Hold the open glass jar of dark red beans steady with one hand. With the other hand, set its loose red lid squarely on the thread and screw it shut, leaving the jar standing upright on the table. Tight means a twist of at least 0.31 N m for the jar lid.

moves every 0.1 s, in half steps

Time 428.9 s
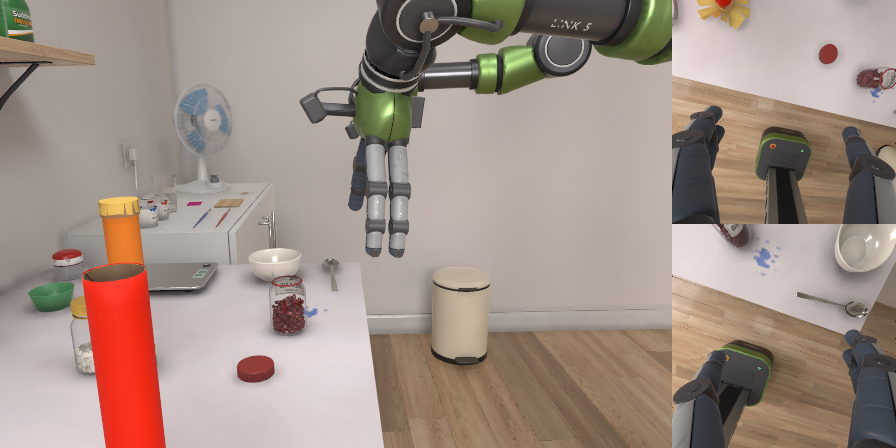C513 R523547499486599494460500591126t500425646i512574647m488574647e609481509 L511534388488599508485490598126t500575645i512426647m488426647e605479383

R503498500t500501500i500499500m500499500 L503498500t500499500i500501500m500501500
R502488496498500504500t500509500i500491500m500491500 L497490503498498504500t500491500i500509500m500509500
R499474487498500510500t500512500i500488500m500488500 L490480504494496508500t500488500i500512500m500512500
R496450476497498520500t500511500i500489500m500489500 L479462509490492515500t500489500i500511500m500511500
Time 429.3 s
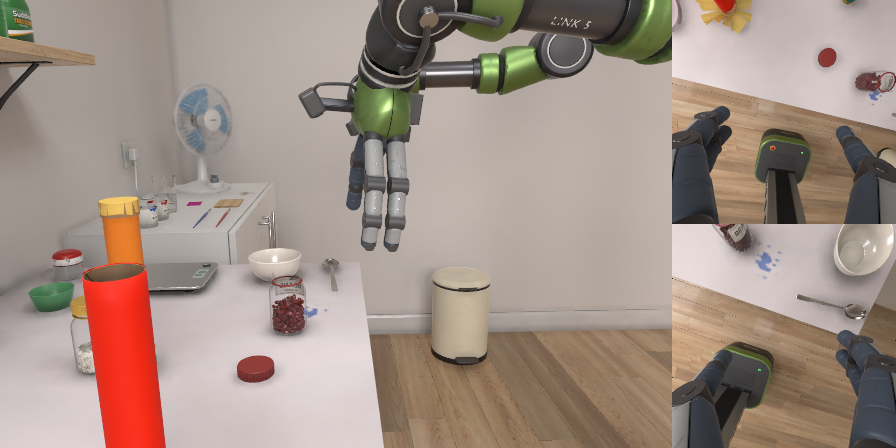C513 R523546498484599493460500591116t500432646i512566647m488566647e610482508 L510533388487599507484491598117t500568646i512434647m488434647e605479384

R492428466495498530500t500510499i500490499m500490499 L471448513487490521500t500489500i500511500m500511500
R492412457494498537500t500511500i500489500m500489500 L464434518484488527500t500489500i500511500m500511500
R493402455493498539500t500502500i500499500m500499500 L461428520482486531500t500489500i500511500m500511500
R495396452493498542500t500513501i500490501m500490501 L459424520482484534500t500493500i500504500m500504500
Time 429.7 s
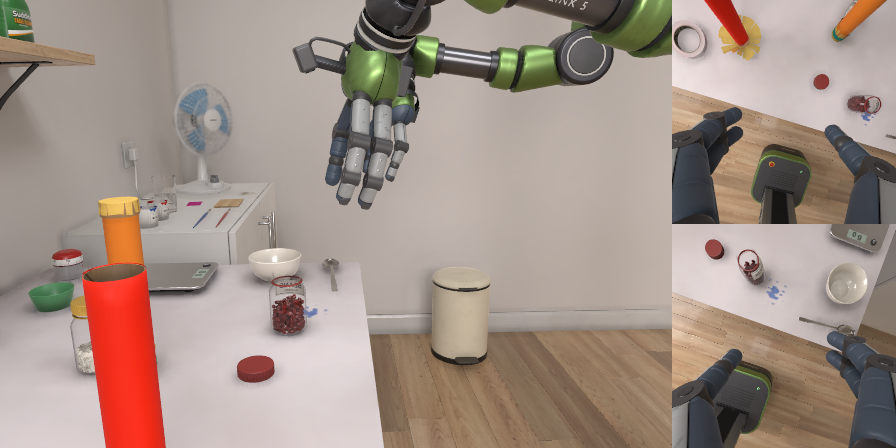C513 R521532491465593490459494591095t500443646i512556647m488556647e618485506 L503523390472596497478497597088t500553646i512448647m488448647e608481387

R495392452493498542500t500502500i500499500m500499500 L459422520482484534500t500493500i500506500m500506500
R497394450492496541500t500513500i500489500m500489500 L461424520482484531500t500498500i500503500m500503500
R497398453492496538500t500499499i500499499m500499499 L464426520484484529500t500497500i500504500m500504500
R498410460494498534500t500508500i500494500m500494500 L470434518487486524500t500492500i500506500m500506500
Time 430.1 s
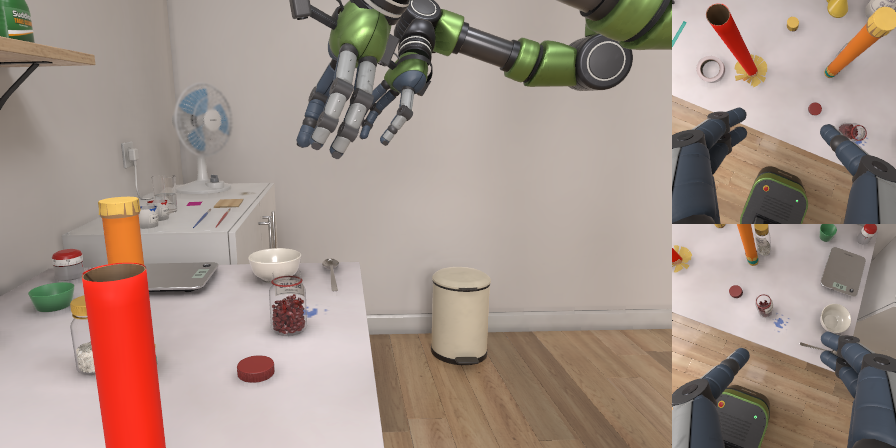C513 R519515483445583486459489591080t500452646i512548647m488548647e626488505 L496511393457589484469502595081t500549646i512452647m488452647e609482390

R501428469495498527500t500495500i500503500m500503500 L477448514491488520500t500481498i500514499m500514499
R500450480495500518500t500496500 L484464510494492514500t500495500i500504500m500504500
Lt500506500i500497500m500497500
R502488496498500504500
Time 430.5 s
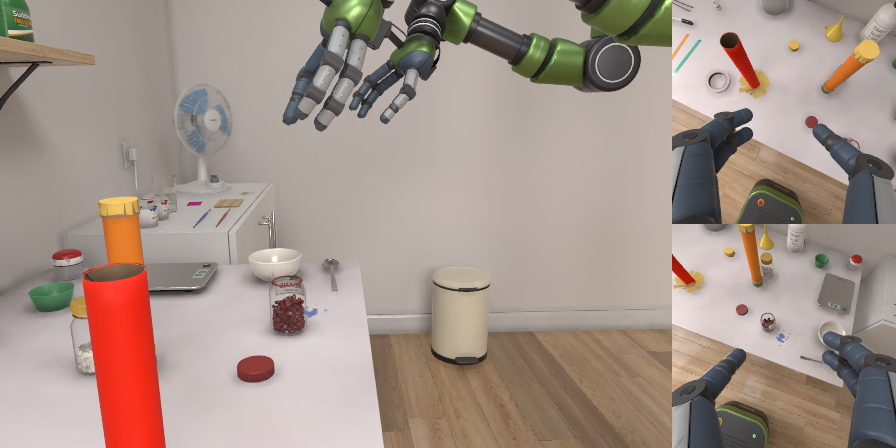C513 R519507480438576484461487591085t500448646i512551647m488551647e629489504 L493505394452585479465503594070t500544646i512456647m488456647e610482392

R503496497 L501496501
hold
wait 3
L504498502
R504498502 L506498500
